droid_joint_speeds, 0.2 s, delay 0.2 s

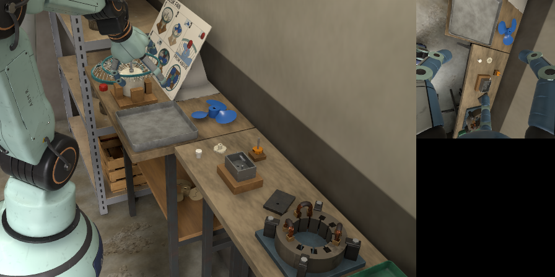R joints -58 -26 134 -21 37 68, 214 273 1145, 37 37 -85, 92 -4 38, 120, tips 0 -68 147, 59 34 147, -59 34 147. Torso joints 255. Base. Camera 143 -825 1659, 18 81 -55, 98 -20 2

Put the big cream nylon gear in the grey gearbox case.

[0.39, 0.73, -0.47, 0.18, 0.15, -0.87, 0.36, 0.000, 0.028, 0.000, -0.029, -0.021, 0.000, 0.029, -0.021, 0.000, 0.000, 0.000, 0.000, 0.00]
